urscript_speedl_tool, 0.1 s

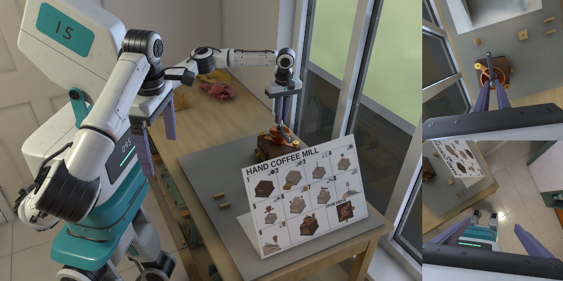R -142 517 658, 0 100 0, -28 0 -96, 128. L 241 792 1188, 0 100 0, -97 0 -26, 16. Base. Camera 1001, -3 60 80, 100 4 0

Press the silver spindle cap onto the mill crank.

speedl(in_tool([0.000, 0.000, 0.000, 0.00, 0.00, 0.00]), a=5) # right
rq_move(0) # right
speedl(in_tool([0.001, 0.005, 0.010, 0.00, 0.00, 0.00]), a=5) # left
rq_move(235) # left
set_base([0.000, 0.000, 0.00])
